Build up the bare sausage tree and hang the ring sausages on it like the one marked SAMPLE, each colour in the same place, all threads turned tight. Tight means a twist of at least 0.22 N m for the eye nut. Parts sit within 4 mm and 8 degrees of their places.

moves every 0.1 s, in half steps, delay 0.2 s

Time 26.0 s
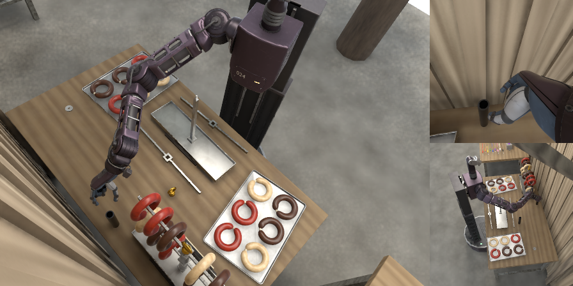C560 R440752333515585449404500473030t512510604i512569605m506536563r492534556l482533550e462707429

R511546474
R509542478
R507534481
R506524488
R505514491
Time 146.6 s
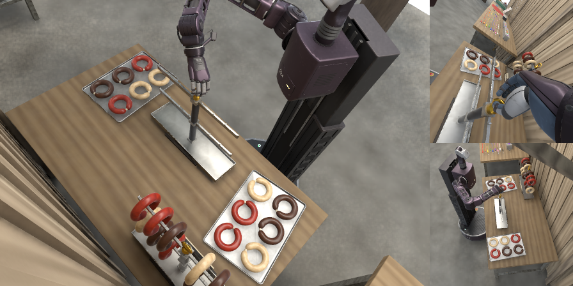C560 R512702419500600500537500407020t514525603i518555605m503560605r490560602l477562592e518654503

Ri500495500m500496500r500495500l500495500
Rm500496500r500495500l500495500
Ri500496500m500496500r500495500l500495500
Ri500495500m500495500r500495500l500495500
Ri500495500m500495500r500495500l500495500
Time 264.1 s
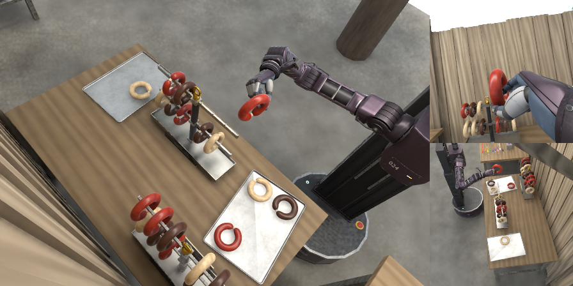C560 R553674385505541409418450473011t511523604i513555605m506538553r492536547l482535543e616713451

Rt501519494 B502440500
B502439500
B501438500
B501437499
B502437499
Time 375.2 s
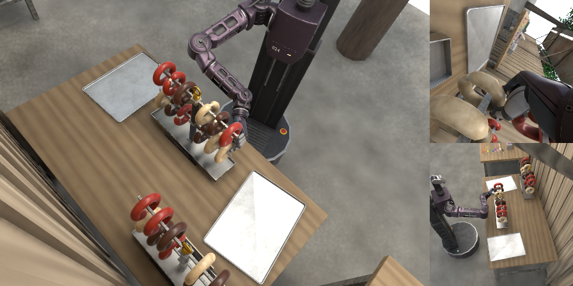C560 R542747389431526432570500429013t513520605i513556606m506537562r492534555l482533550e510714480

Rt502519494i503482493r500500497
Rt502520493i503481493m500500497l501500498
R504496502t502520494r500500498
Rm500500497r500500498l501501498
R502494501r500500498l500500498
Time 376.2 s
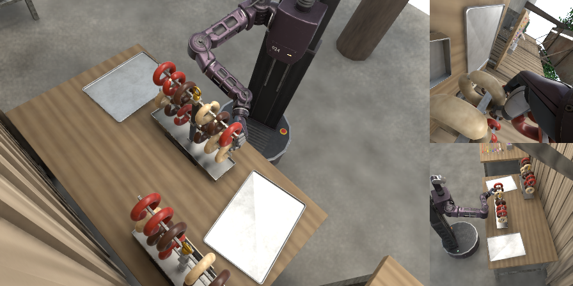C560 R542746389431526432570500429010t513523604i513554605m506537555r492533550l482533545e510713480

R504500502
hold
R504502502500498500500t500514496i502486496r500501499
Rt500505499i501495499r500500499
R502500501t500499500i500501500m500500501r500499500
Rt500497500i500503500r500499501
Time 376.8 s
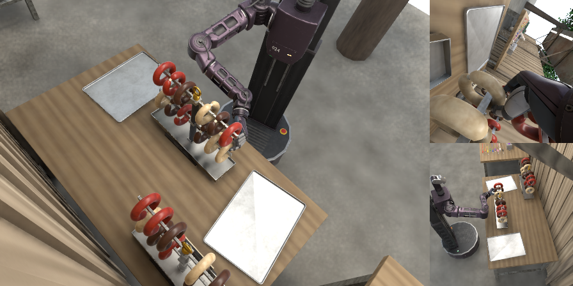C560 R542747389432526432571500429011t513523604i513554605m506538553r492535548l482534544e510714480

Rt501495500i500504500
Rt500493500i500507500m500499504r500500503l500499502
Rt500495500m500499506l500499505
Rt499498500m500499506r500499503
Ri500501500m499500504r500501503
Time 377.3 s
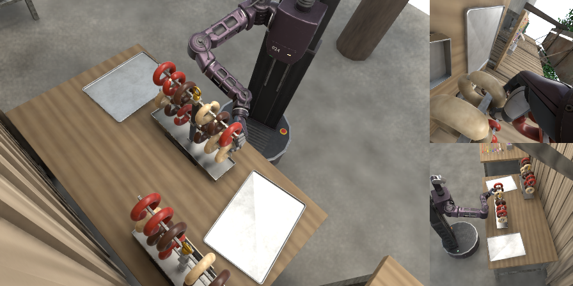C560 R542747389432526432571500429020t513516604i513561605m506537556r492534550l482534545e510714480

Rm499500503r500501503
Rr500501503l500500501
Rm500500501
Rl501500501
hold
hold
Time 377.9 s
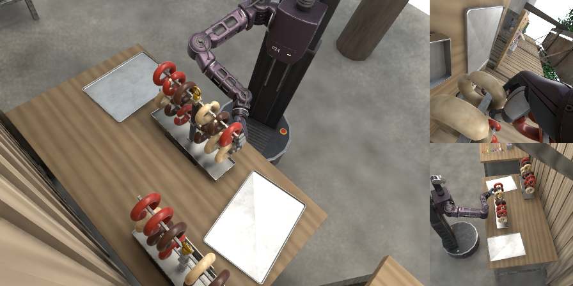C560 R542747389432526432571500429022t512515604i513563605m505537562r492534555l482533550e510714480

R504498502
R506496505
R516494513
R525490522
R537486533
R542484542
R550480548505500494500e500486496
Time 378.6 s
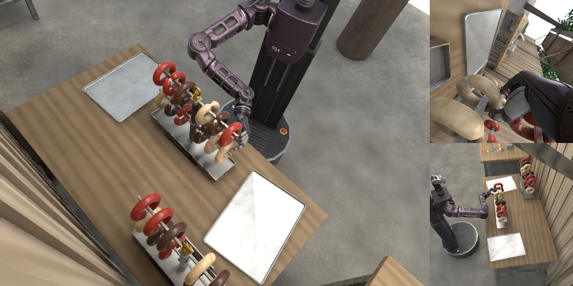C560 R545745392432526432571500429022t512515604i513563605m505537562r492534555l482533550e510714480

R558476550512496486500
R566470547523494473500
R570464543530492464500
R572450535535494455500
R569436529535496450500
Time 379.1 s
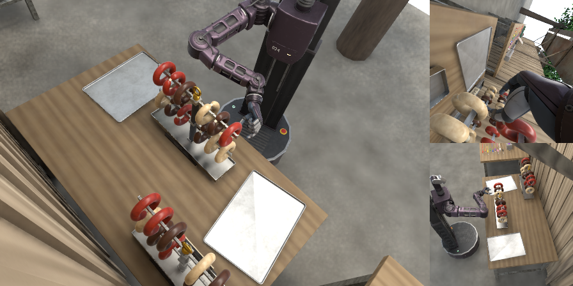C560 R558741403438540433573498431022t512515604i513563605m505537562r492534555l482533550e510710480

R546414515531500448500
R519396503527504448500
R482382491519508449500e481434528
R457378483512512450500e475440539
R436380476504514453500
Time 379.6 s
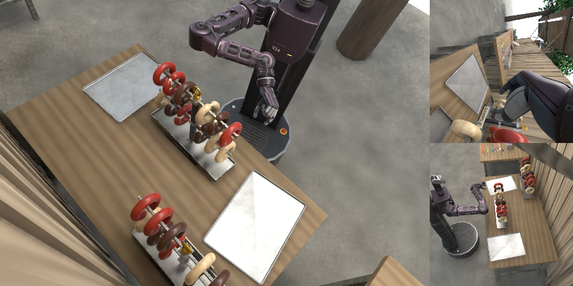C560 R569723407462576447570486430022t512515604i513563605m505537562r492534555l482533550e510698478

R429388472500514457500
R428400474491514464500
R439418478485514472500
R460446486486512484500
R481472493490508493500
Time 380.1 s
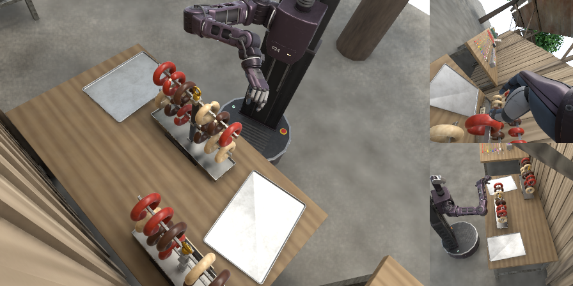C560 R554697402486586450553464423022t512515604i513563605m505537562r492534555l482533550e505688487

hold
R500498500
R502500501
hold
hold
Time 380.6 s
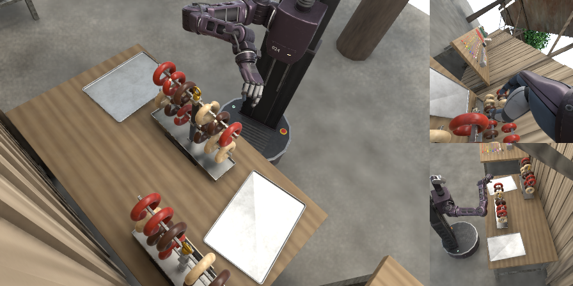C560 R550691400488583446547457423022t512515604i513563605m505537562r492534555l482533550e504688489

hold
hold
R504500502
hold
hold
R504500500
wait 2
B501498501
B504491504
B508482509
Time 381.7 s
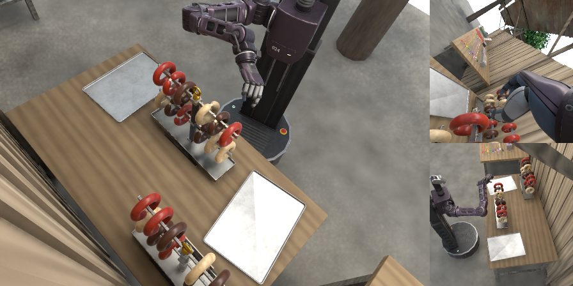C560 R550692400488583446547457423022t512515604i513563605m505537562r492534555l482533550e504688489

B513471513
B517462518
B520454521
B523449524
B525444527
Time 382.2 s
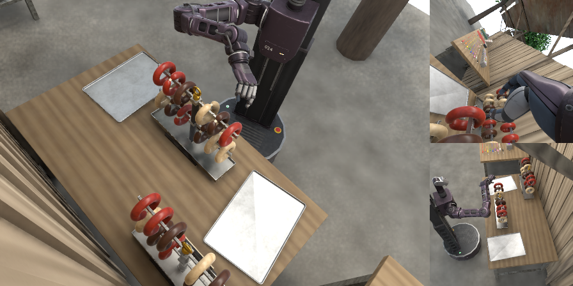C560 R543691399490583445550457425022t512515604i513563605m505537562r492534555l482533550e493688486

B527440529
B528438530
B529437530
B528438530
B526441528
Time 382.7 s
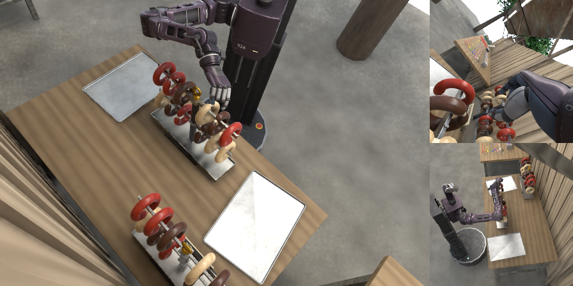C560 R523691394495583445557457430022t512515604i513563605m505537562r492534555l482533550e465688476

B524446525
B522452523
B519458520
B515466516
B511476511
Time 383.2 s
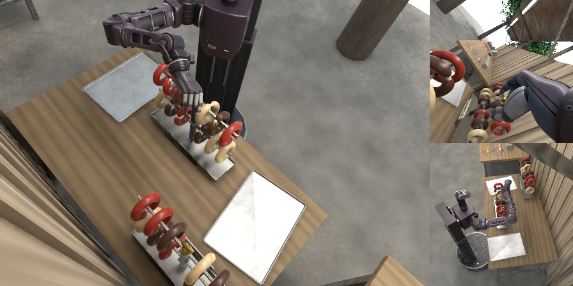C560 R504692388501583445563457436022t512515604i513563605m505537562r492534555l482533550e438688463

B506486507
hold
R505498503
hold
hold
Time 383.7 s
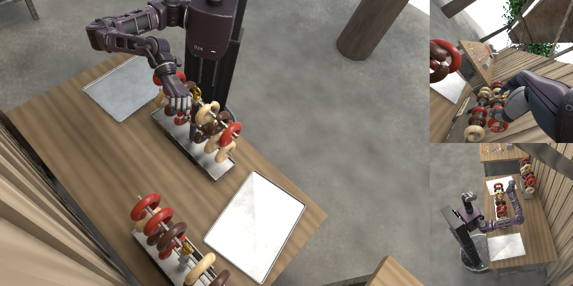C560 R496692383503583445566457439022t512515604i513563605m505537562r492534555l482533550e428688457

hold
hold
hold
R504498502503498499500
R502500501506496496500
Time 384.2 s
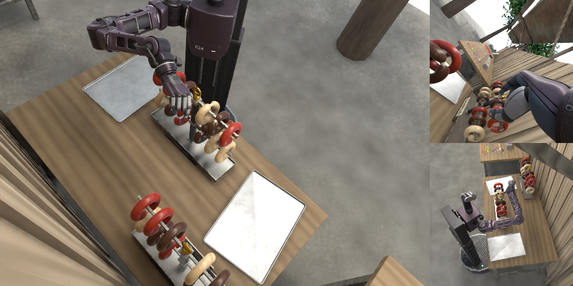C560 R496692384503583445566457439022t512515604i513563605m505537562r492534555l482533550e428688457

R502506496520492488500
R504514493532486481500
R508526488543480473500
R513538484550478469500
R516554481552480468500
